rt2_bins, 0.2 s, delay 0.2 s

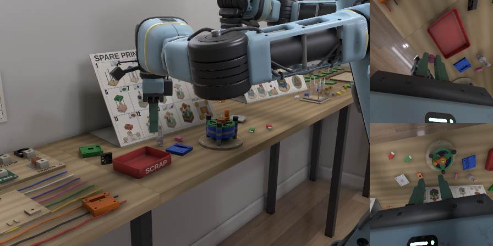R 445 -67 222, 0 1 -100, 22 98 1, 31. L 526 269 132, 1 1 -100, 47 -88 0, 15. Base. Camera 79 1071 429, 39 -87 -30, -91 -41 0

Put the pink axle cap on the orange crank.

0 125 111 136 128 128 172 184 117 82 128 128 128 128 255 128 128 128
